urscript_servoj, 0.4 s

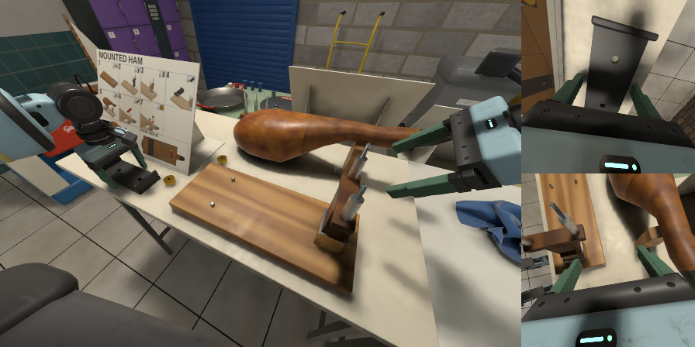R joints 112 52 -52 118 -82 82 -13, 492 -156 175, 26 55 -79, 96 -25 14, 99. L joints 130 77 -96 99 91 -91 -80, 479 484 16, 0 1 -100, -98 20 0, 85. Torso joints 323. Base. Head 14 45. Camera 220 20 376, 69 17 -70, 25 -97 0
servoj([1.9633, 0.9067, -0.9049, 2.0509, -1.4276, 1.4297, -0.2210]) # right
rq_move(25) # right
servoj([2.2771, 1.3413, -1.6790, 1.7262, 1.5954, -1.5916, -1.3876]) # left
rq_move(57) # left
set_torso([0.323])
set_base([0.000, 0.000, 0.0000])
set_head([0.2479, 0.7789])

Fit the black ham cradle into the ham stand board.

servoj([2.2433, 0.4944, -1.1797, 1.6133, -1.7075, 1.7174, -0.2765]) # right
rq_move(1) # right
servoj([2.2659, 1.3386, -1.6864, 1.7220, 1.5919, -1.5798, -1.3892]) # left
rq_move(117) # left
set_torso([0.328])
